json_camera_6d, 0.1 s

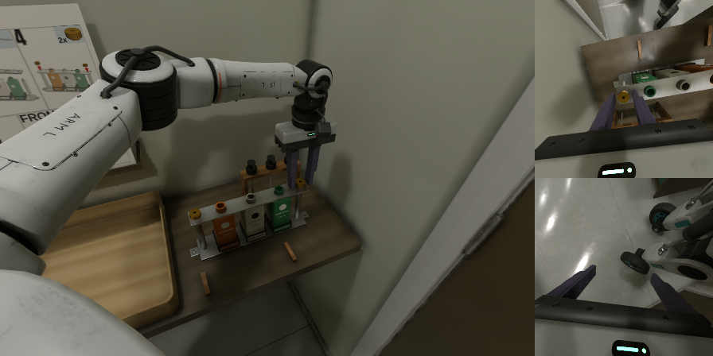R 160 952 242, -29 59 76, 11 -76 64, 128. L 84 9 654, 0 76 64, -94 23 -27, 38. Base. Head 32 40. Camera 1369, 0 -77 -64
{"right": {"position": [0.160, 0.952, 0.242], "rotation": [-0.951, -0.269, -0.155, 0.113, -0.764, 0.635], "gripper": 0.128}, "left": {"position": [0.084, 0.009, 0.654], "rotation": [0.352, 0.603, -0.716, -0.936, 0.226, -0.270], "gripper": 0.038}, "base": [0.000, 0.000, 0.000], "head": [0.560, 0.699]}

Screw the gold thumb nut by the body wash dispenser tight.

{"right": {"position": [0.160, 0.952, 0.242], "rotation": [-0.951, -0.269, -0.155, 0.113, -0.764, 0.635], "gripper": 0.128}, "left": {"position": [0.085, 0.008, 0.654], "rotation": [0.727, 0.443, -0.525, -0.687, 0.467, -0.556], "gripper": 0.038}, "base": [0.000, 0.000, 0.000], "head": [0.559, 0.699]}
